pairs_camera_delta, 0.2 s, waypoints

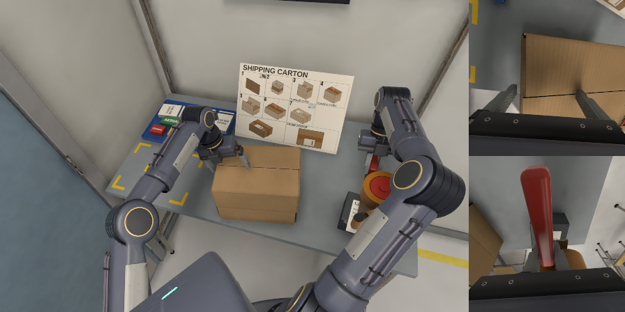R 413 42 899, 2 84 54, 95 16 -27, 22. L -15 33 957, 36 59 72, 92 -12 -37, 109. Base. Camera 1832, -10 -60 -79

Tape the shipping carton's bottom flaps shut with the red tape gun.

R: position x=-5 y=-24 z=-30 rotation rx=+4.9 ry=+12.4 rz=+9.3 grip=-22 | L: position x=+0 y=+2 z=+3 rotation rx=+0.0 ry=-0.4 rz=+0.3 | base forward=+0 left=+0 turn_left=+0.0
